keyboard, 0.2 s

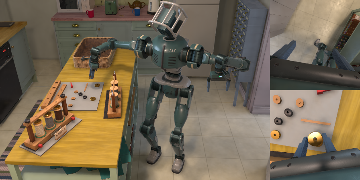R -374 1073 1996, -24 97 -8, -33 -1 95, 43. L 503 960 1570, 1 100 -1, -100 1 -2, 110. Base. Camera 1179, -1 52 86, 100 3 0

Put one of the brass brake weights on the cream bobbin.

R> d20 r29 s29 q7 x16
